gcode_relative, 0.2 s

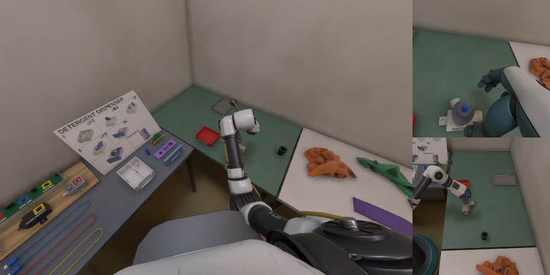R 524 -291 185, 31 14 -94, 32 -95 -4, 71, tips 15 5 125, 24 90 126, 6 91 125, -10 40 65, -21 39 59. Base. Camera 70 -16 719, 63 -11 -77, -17 -98 0

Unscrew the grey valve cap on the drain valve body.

G91 G1 X7.8 Y1.2 Z-10.0 A-1.3 B4.7 C-6.3 S75.4
